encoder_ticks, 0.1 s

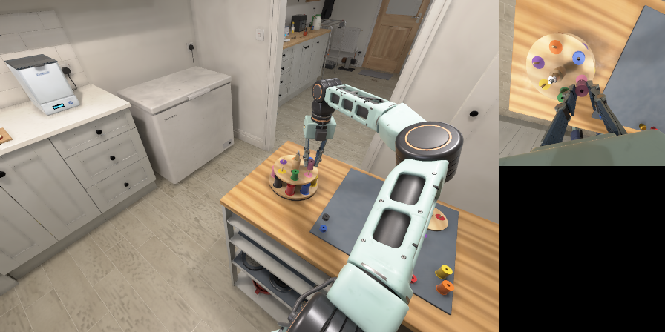R joints -121 -68 -105 68 -65 85 23, 579 -278 1040, -1 -1 -100, -30 -95 2, 26. Torso joints 436. Base. Camera 2 114 1581, 73 -18 -65, -24 -97 0
675,1274,849,2825,1313,3020,2305,26,436,0,0,2048

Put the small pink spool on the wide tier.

674,1268,845,2827,1310,3013,2307,20,436,0,0,2048
